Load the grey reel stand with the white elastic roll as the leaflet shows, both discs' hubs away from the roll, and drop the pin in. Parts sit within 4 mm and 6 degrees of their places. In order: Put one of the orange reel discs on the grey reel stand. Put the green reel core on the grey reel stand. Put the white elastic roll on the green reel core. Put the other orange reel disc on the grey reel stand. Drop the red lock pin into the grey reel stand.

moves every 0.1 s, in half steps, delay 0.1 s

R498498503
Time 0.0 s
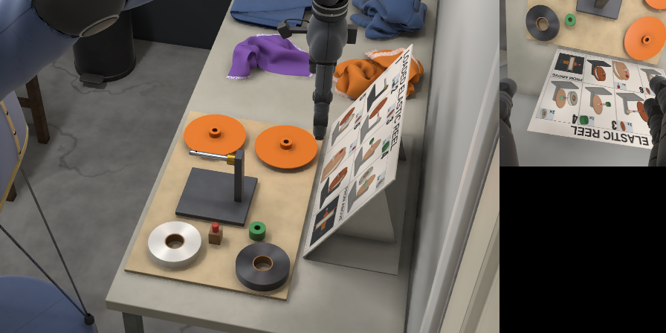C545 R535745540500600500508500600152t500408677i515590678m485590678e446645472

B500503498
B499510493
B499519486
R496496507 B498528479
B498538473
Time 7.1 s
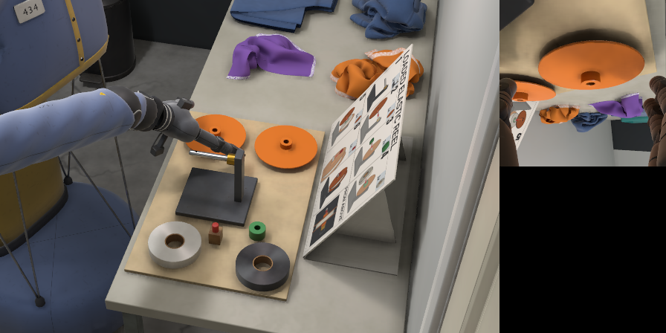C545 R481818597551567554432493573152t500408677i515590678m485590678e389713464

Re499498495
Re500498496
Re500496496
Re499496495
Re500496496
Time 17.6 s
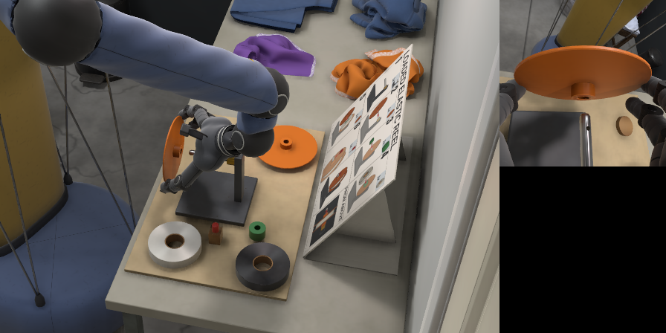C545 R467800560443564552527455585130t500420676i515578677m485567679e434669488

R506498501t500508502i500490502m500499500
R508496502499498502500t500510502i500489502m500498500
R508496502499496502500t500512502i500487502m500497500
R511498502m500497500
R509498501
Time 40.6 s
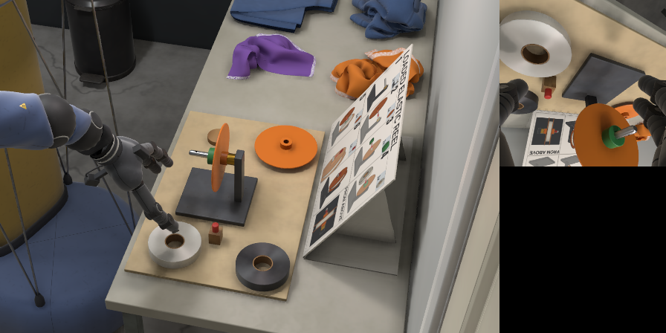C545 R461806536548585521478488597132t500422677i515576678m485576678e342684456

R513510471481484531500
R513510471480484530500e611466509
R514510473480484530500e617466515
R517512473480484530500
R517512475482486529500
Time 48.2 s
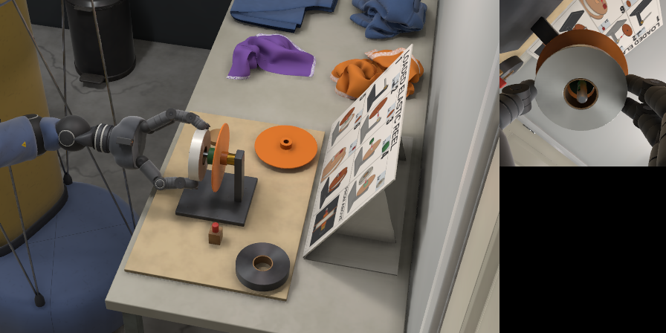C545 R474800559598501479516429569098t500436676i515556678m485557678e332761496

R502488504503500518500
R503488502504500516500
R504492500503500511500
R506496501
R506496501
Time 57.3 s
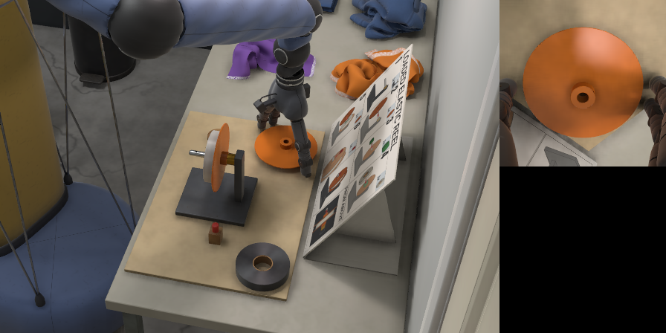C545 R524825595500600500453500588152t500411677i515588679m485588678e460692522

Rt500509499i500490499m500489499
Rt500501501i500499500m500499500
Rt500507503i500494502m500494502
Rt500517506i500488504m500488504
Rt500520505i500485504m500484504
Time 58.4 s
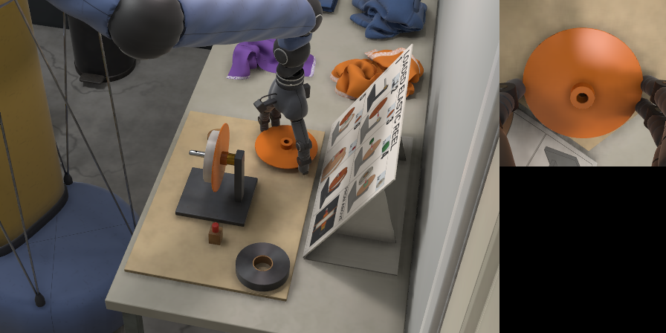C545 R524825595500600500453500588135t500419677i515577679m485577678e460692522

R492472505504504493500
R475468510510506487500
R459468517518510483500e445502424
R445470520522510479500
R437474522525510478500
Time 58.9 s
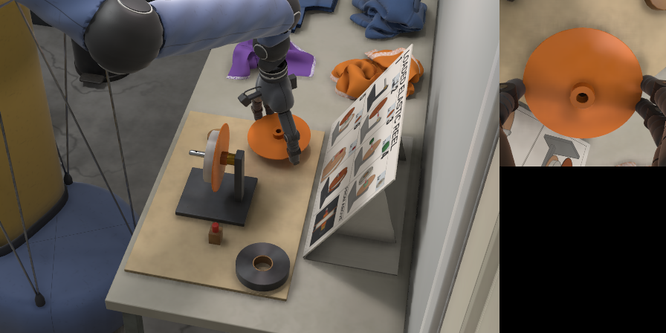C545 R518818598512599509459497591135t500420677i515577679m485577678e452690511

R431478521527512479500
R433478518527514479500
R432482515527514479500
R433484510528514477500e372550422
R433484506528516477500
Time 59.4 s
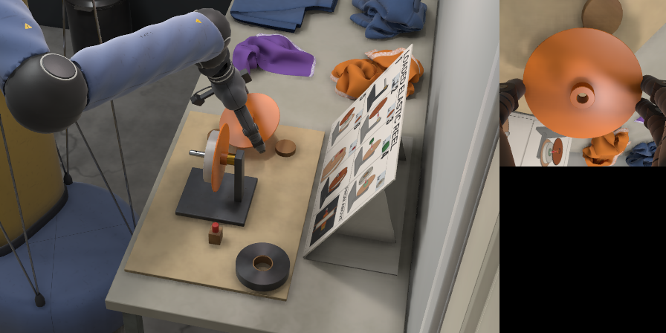C545 R500812603533590528468482593135t500420677i515577679m485577678e426700488

R435484503527516479500
R437486499525518478500
R440486494525520478500
R441486490525520478500
R444488484522520479500
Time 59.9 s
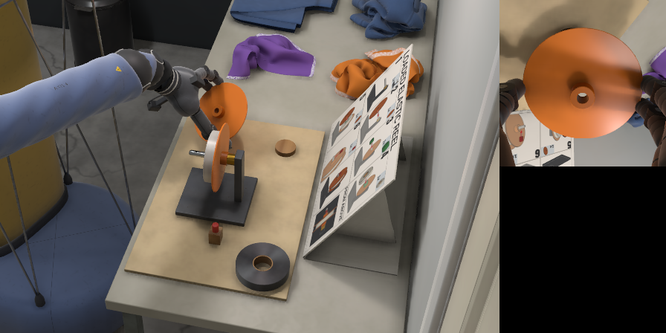C545 R484808602555573540480466592135t500420677i515577679m485577678e389715473

R447490479521522478500e350548488
R451488477521524478500e358544498
R455490475519524476500e368544506
R457490471519526476500
R461490464516528477500
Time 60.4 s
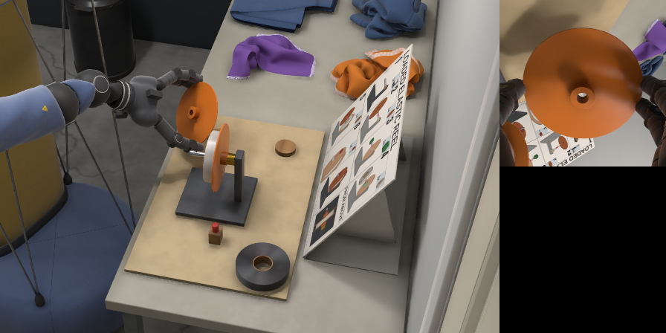C545 R471804596575554538491451587135t500420677i515577679m485577678e352728471

R463492461515528476500
R467494461512528477500
R472494457512530477500
R478494456512530477500e444536531
R481494454509530477500e457536532
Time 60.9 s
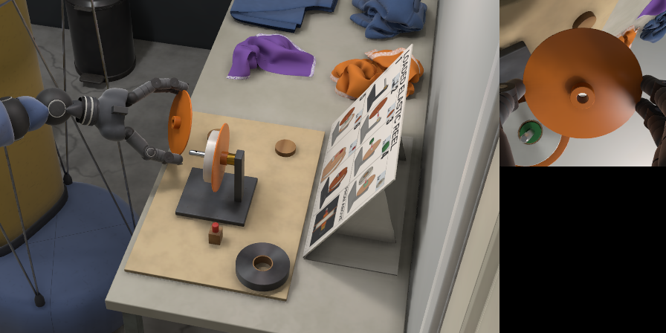C545 R462801584592534522503440580135t500420677i515577679m485577678e328738478

R489494453506532478500e465544537
R493496454505532477500e474550543
R499498452505532477500e482554545
R505498454504532479500e492558547
R513500459504530479500e504558547
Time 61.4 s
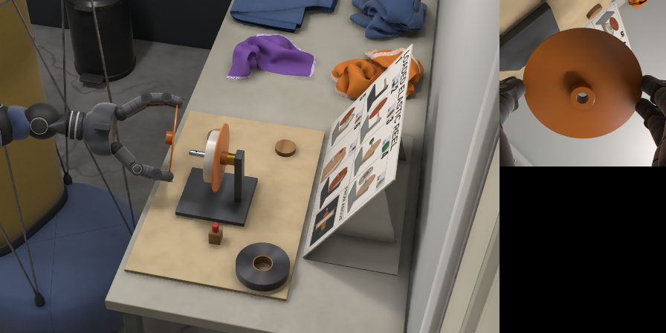C545 R461800569599515497512434574135t500420677i515577679m485577678e320749487

R521500466503526480500e514554546
R524500477502520485500
R522498487502514489500
R514498497501508494500
R503498502
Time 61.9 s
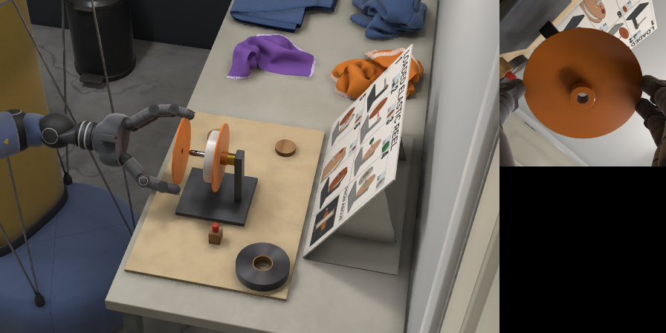C545 R466800561598502480515429569135t500420677i515577679m485577678e323760497

R500498504500502500500
hold
R501498503
R504498500
R507498500
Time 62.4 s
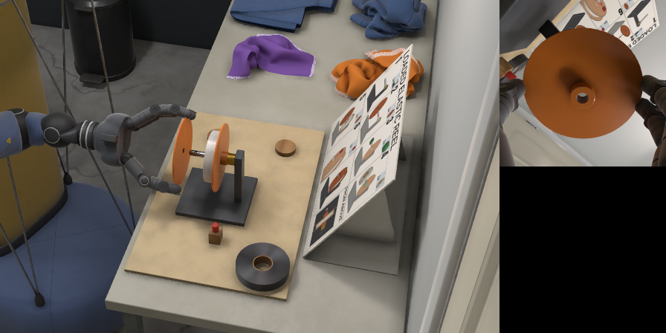C545 R466800561598501479516429569135t500420677i515577679m485577678e323762498

R509498501
R509498501499500502500
R509496501
R507496500
R506498501
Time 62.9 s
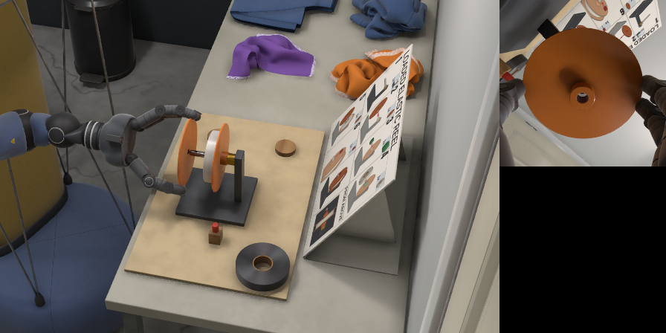C545 R469800561598502479516430569135t500420677i515577679m485577678e325762498

R503498502
R503496502
R503496502
R503498502
R504498500
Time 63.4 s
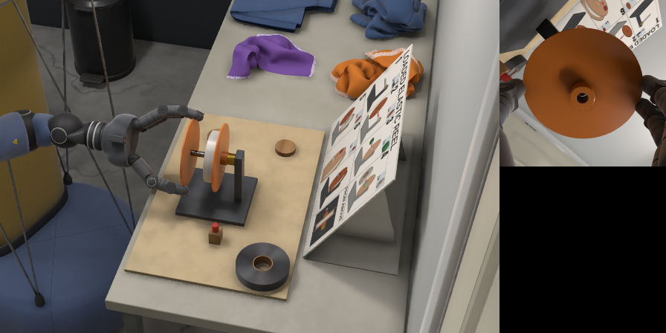C545 R470800560598502479516430569135t500419677i515577679m485577678e326762498

R506498501
R509498501
R509498501
R509498501
R510496499
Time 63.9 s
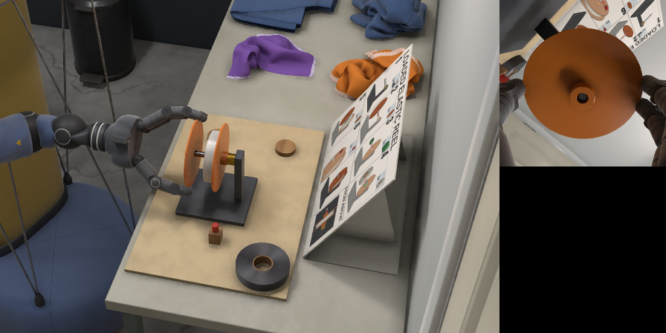C545 R472800560598502479516430569135t500420677i515577679m485577678e327762498

R512496500
R511498502
R509498501
R509498501
R509498501
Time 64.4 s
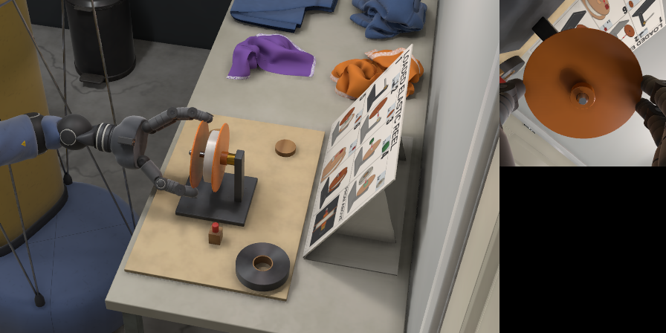C545 R475800559598502479516430569135t500420677i515577679m485577678e329763498

R509498501
R509498501
R509498501
R509498501
R509498501
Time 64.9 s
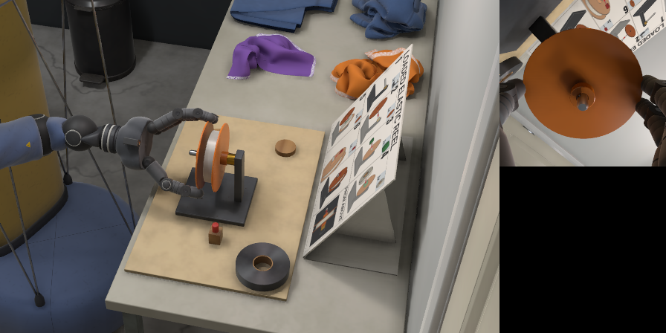C545 R478800559598502479516430569135t500420677i515577679m485577678e330763498

R509498501
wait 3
Rt500511502i500492501m500491501
Rt500501500i500500501m500500501
Rt500499500i500501500m500501500
Rt500497500i500502500m500502500
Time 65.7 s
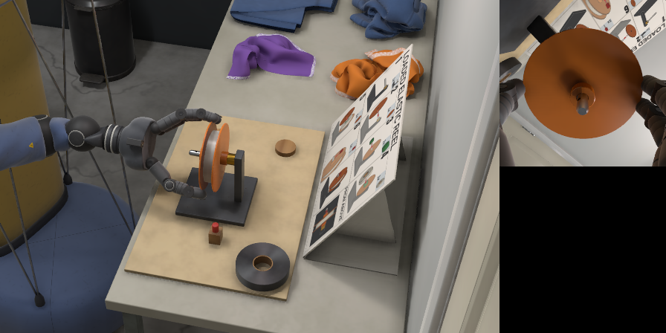C545 R480800558598502479516430569137t500419677i515578679m485578678e331763498

Rt500497500i500503500m500503500
Rt500495500i500508500m500509500
Rt500495501i500508500m500507501
Ri500507500m500507500
Rt500496500
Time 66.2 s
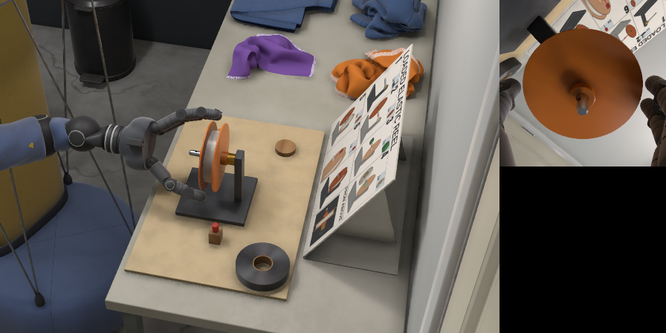C545 R480800558598502479516430569152t500412677i515587678m485587678e331763498

Ri500502500
hold
hold
R482498506t500508500i500492500m500491500
R464496509t500512500i500488500m500488500
R457496509496494502500t500511499i500489499m500489499
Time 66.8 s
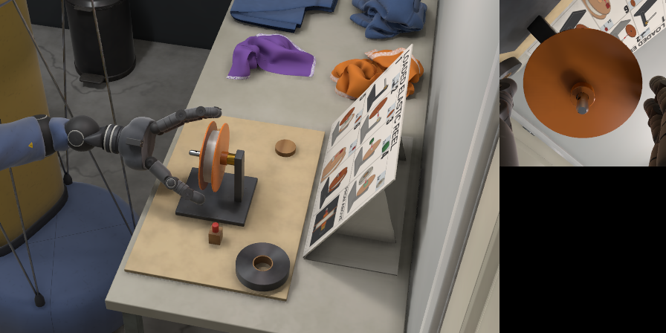C545 R478800559598502479517430569152t500410677i515588679m485588678e330763498

R462496505491488504500t500508499i500490499m500489499
R473496495482482506500t500507500i500489500m500488500e476440448
R480496487477476507500t500506500i500488500m500487500
R485498482476472509500t500506500i500488500m500487500
R486498480478470510500t500507500i500489500m500487501
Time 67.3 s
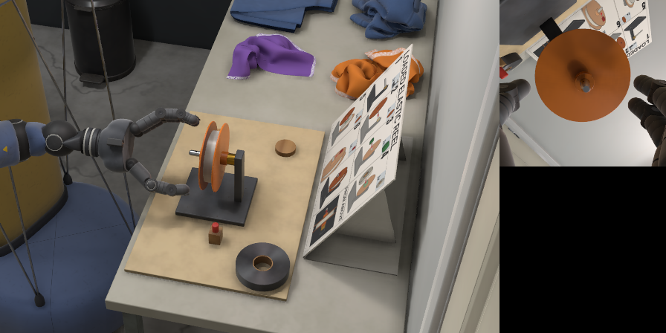C545 R469799558599505491510439579120t500426677i515569678m485568678e322752489

R489496479478470510500t500508500i500488500m500487501
R490496478476470509500t500508500i500488500m500488500
R493498477475470510500t500509500i500488500m500489500
R495500478477470511500t500509500i500488500m500488500
R497500477478472510500t500510500i500488500m500488500e493420461
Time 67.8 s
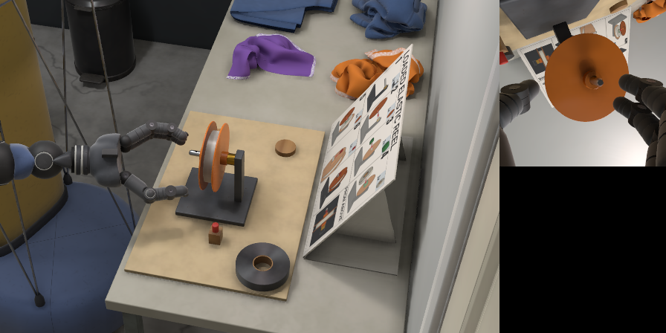C545 R466800552598514515492459591090t500437677i515551678m485549678e317730475

R497500477475472510500t500510500i500488500m500488500
R500500477475470510500t500510500i500488500m500487500
R502500478477470511500t500511500i500488500m500494500
R502500478475472510500t500512500i500495500m500494500
R504500479475472510500t500512500i500495500m500496500
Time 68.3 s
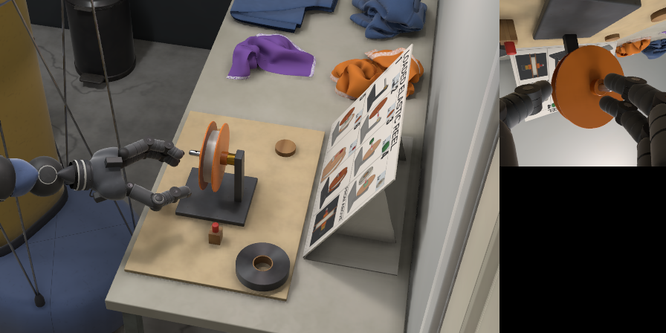C545 R466801546590528535471478593056t500453677i515533678m485531678e316712466

R506502478475472510500t500513500
R509502477474472512500t500502499m500497499
R509502477474472512500t500508497i500492498m500493498
R511500478475472510500t500502500i500499500m500499500
R513500482475474510500t500510499i500495499m500495499e541462483
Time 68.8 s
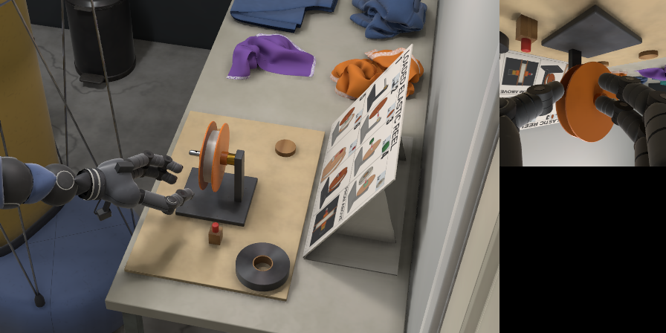C545 R467803540576545547449496586037t500467676i515526678m485526678e320700462

R516502482474474512500t500514497i500492498m500492498e547466484
R517502480474474512500t500500501i500502500m500502500e552468487
R519500481474474512500i500506501m500506501
R520502482474474512500
R521504485474474512500m500504501
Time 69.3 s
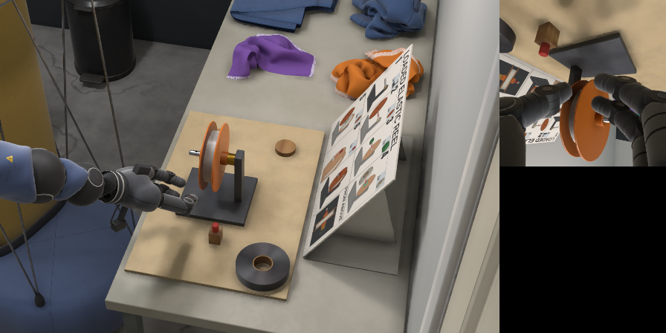C545 R470805534558563551429509570028t500474676i515524677m485524677e332691458

R524502484472474511500
R527502483472474511500
R528502484474474512500
R531504484474476512500
R532504487472476511500
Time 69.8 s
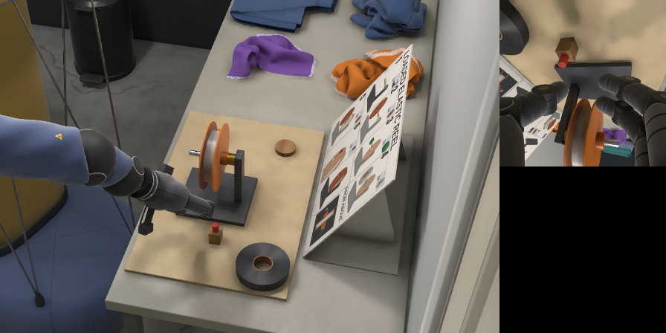C545 R476807528539580545413516547034t500471677i515528678m485527678e352684456

R532504489472474511500
R531508491475476510500e593468512
R526510495476478509500
R517508499481484507500
R508506502488490504500
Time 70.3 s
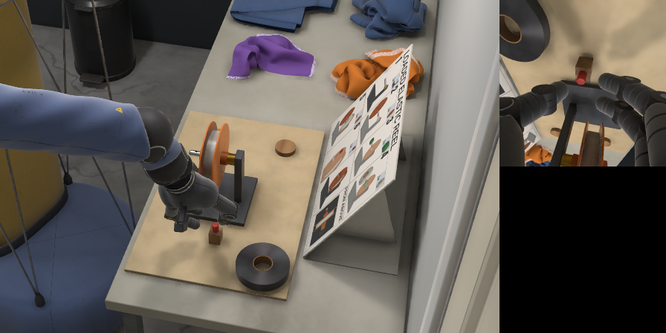C545 R483810524523592533404516522034t500471677i515528678m485527678e375677459

R503502502492494502500
hold
hold
hold
hold
hold
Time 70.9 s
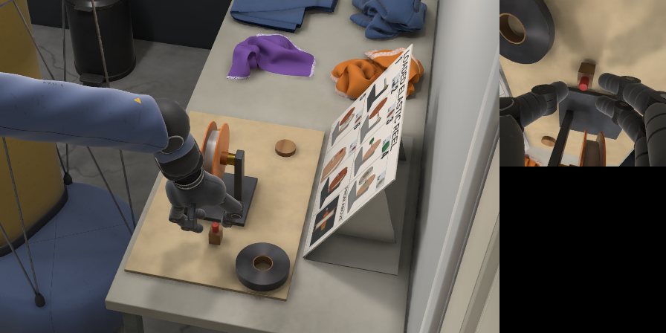C545 R485811524519594528402515516034t500471677i515528678m485527678e381676460

R501508505
R502520508502502501500
R502524508
R502520508
R502518508
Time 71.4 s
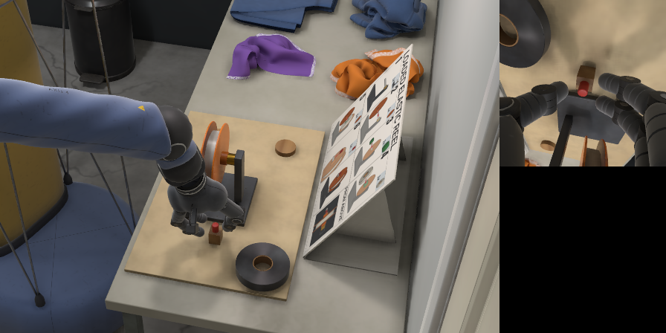C545 R485816525519594529403515517034t500471677i515528678m485527678e383678461

R501516505
hold
hold
R499496502
hold
Rt500512500i500511500m500491500
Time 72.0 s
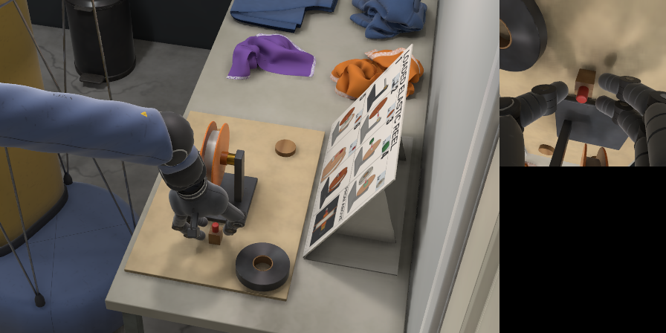C545 R485819525519594529403515517034t500471677i515528678m485527678e384681462

Rt500511501i500512501m500489499
Rt500512499i500512500m500489498
Rt500507499i500511500m500488497
Rm500488497
Ri500505500m500489497
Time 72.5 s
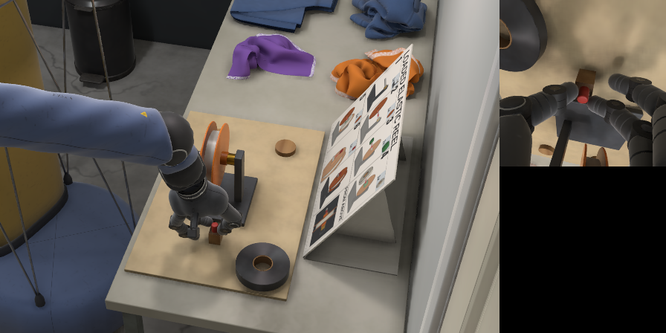C545 R485819525519594529403515517022t500484677i515541678m485515676e384681462

Rt500504500m500489497
Rt500507499m500488496
Rt500510498m500487495
Rt500512496m500485493
Rt500514494
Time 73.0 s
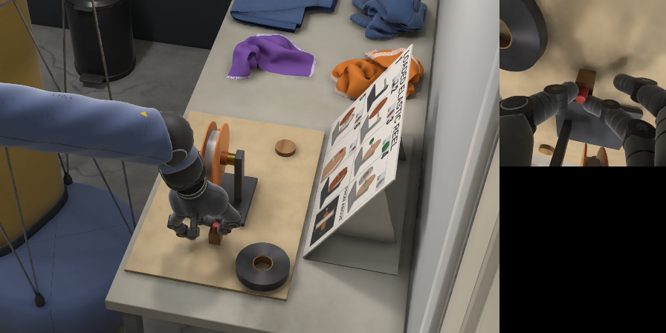C545 R485819525519594529403515517022t500484678i515546678m485511677e384681462

Rt500515493
hold
R498496503
R498482503
R499466502
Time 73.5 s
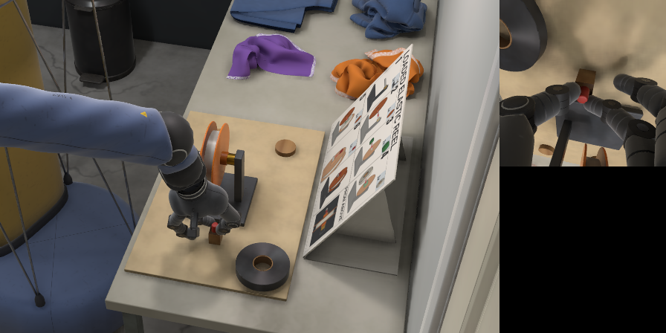C545 R485819525519594529403515517021t500486677i515546678m485512677e384681462

R496456502500504500500
R490450508499510502500
R477446514495518504500e484472492
R464444520493526507500e484468492
R458450526493532507500e481478493
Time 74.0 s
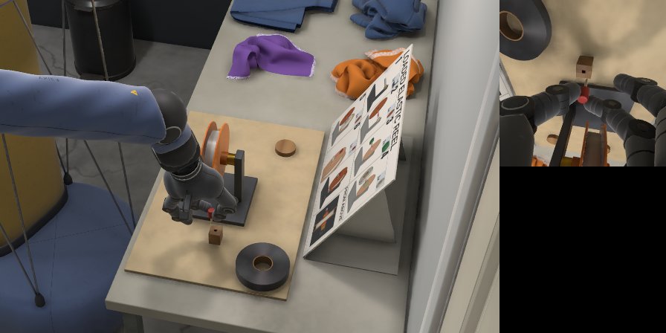C545 R483807526520595525404514525020t500486677i515546678m485512677e379674460

R458456531493534507500e483486494
R460466532494534506500e492488498
R464470532497536505500
R472472534498536503500
R476474535496536502500
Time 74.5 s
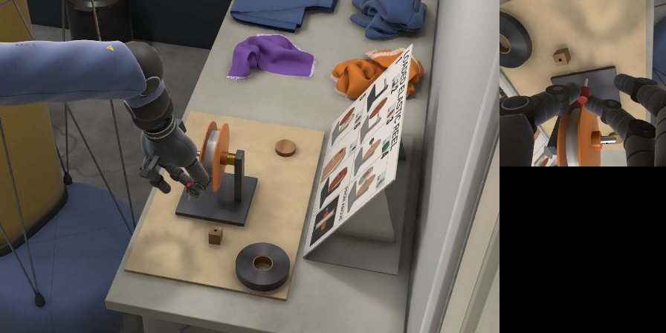C545 R472796533522597514417511554020t500486677i515546678m485512677e376670459

R483476536497536501500
R488476539498536499500
R491478541498536499500e535492507
R496480542499536497500e543492514
R502480543499536497500
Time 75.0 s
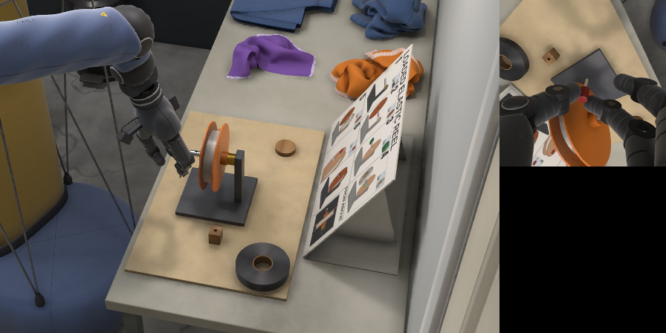C545 R467790542526597503441513579020t500486677i515546678m485512677e382668460

R507480546499534495500
R513480548497536493500
R515482549497536493500
R520486547497532493500
R522490541499530495500e579488539
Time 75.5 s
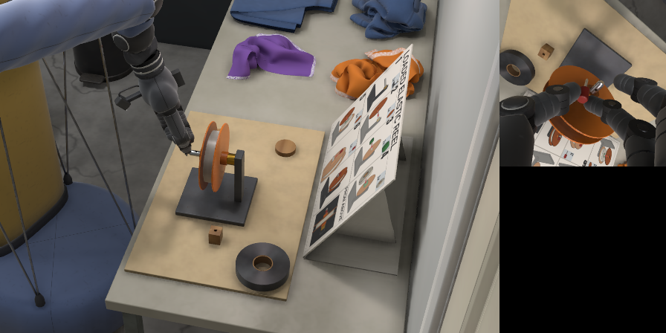C545 R470785554531595493472516595020t500486677i515546678m485512677e402667467

R515498530499524495500e562484536
R507504519498516496500e545484525
hold
hold
hold
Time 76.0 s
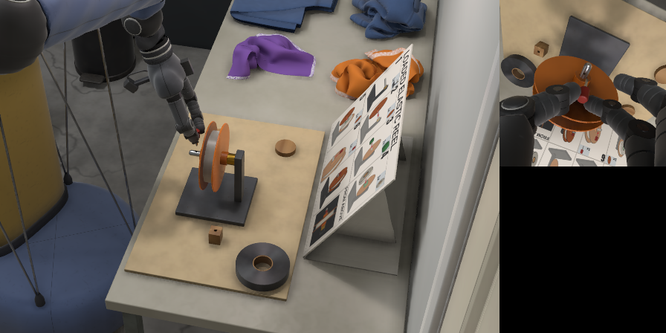C545 R474785560533593486491518598020t500486677i515546678m485512677e418663476

hold
R501498503
R500500500502500501500
R499502497504500500500
R499504495504500500500
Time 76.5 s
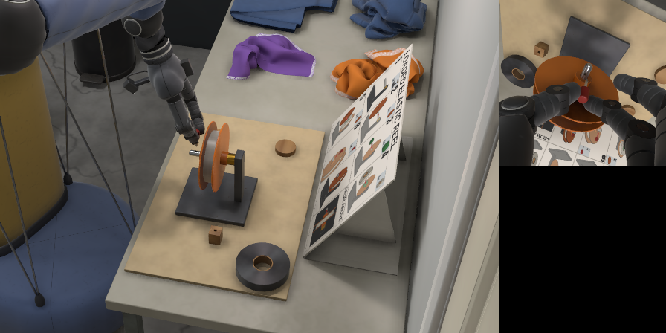C545 R474785560532594486491517598020t500486677i515546678m485512677e418664476

R498504496504500500500t500499500m500486494
R500504500m500485493
R499506502
R500508504t500505498m500486493
R500506504t500511496m500486493
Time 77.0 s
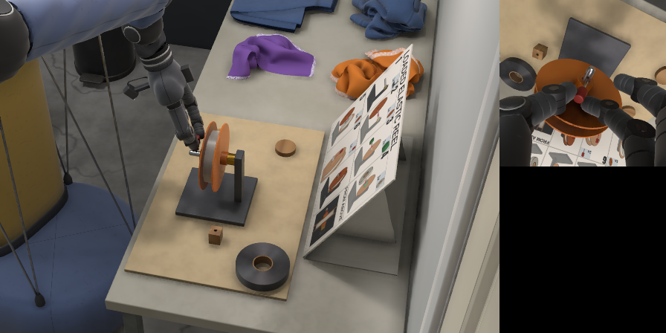C545 R474787559532594489490515598024t500481678i515546678m485508675e413666473

R498506503t500516494m500486493
R499508502
R499496502t500506499m500495499
Rt500509498m500491497
Rt500512497m500489497
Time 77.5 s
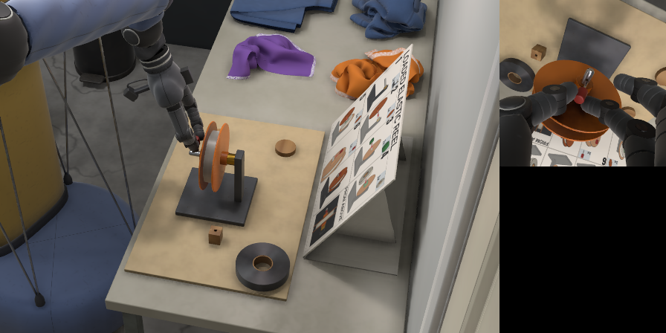C545 R473788559532594489490515598023t500482678i515546678m485509675e412667473

Rt500515495m500487495
R500500504t500517493m500486494
R500498504t500518492m500485493
R500492504
R499486506497500501500
